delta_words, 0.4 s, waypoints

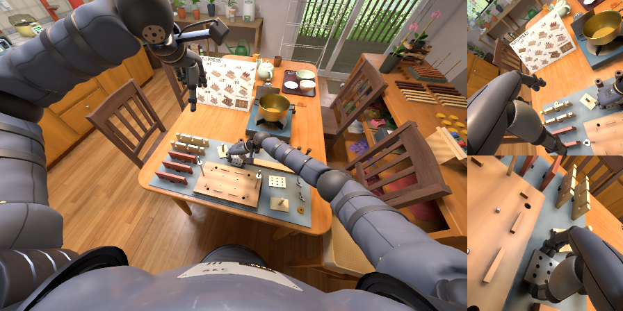R 15 676 458, 0 100 0, -94 0 35, 52, tips 15 10 124, 24 77 125, 6 77 125, -10 40 65, -21 39 58. L -101 253 402, 0 100 0, -8 0 -100, 96, tips 15 12 123, 24 -105 124, 6 -106 125, -10 -40 66, -21 -39 60. Base. Camera 700, 0 81 59, 100 0 0

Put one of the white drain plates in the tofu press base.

R left 1 up 20 near 2 close 16t501523497i499487498m500488498r500500496l501500496 L right 0 close 17t500488501i500515501m500512500r500500500l500500500
